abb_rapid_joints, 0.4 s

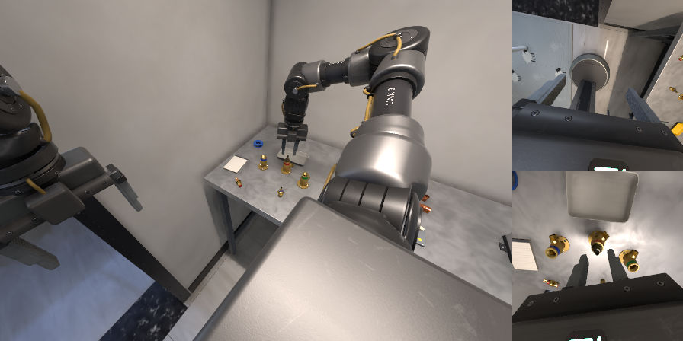R joints -19 110 0 101 -67 14 168, 367 -623 111, 0 0 -100, -87 -48 0, 35. L joints 143 -2 -109 107 -51 45 -154, 386 -22 316, 0 0 -100, 0 -100 0, 110. Torso joints 730. Camera 101 -65 580, 45 -57 -69, -79 -62 0
T_ROB_R: MoveAbsJ [-19.0,109.7,-0.2,101.0,-66.5,14.4,168.3], vmax, fine, tool0;
T_ROB_R: g_MoveTo 35.1;
T_ROB_L: MoveAbsJ [143.3,-1.9,-109.1,107.1,-51.3,44.6,-154.4], vmax, fine, tool0;
T_ROB_L: g_MoveTo 110.0;
Set_torso [729.6];

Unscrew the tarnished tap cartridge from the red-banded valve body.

T_ROB_R: MoveAbsJ [-25.5,108.2,1.9,100.4,-62.7,11.7,168.8], vmax, fine, tool0;
T_ROB_R: g_MoveTo 29.1;
T_ROB_L: MoveAbsJ [143.3,-1.8,-109.1,107.1,-51.3,44.5,-154.4], vmax, fine, tool0;
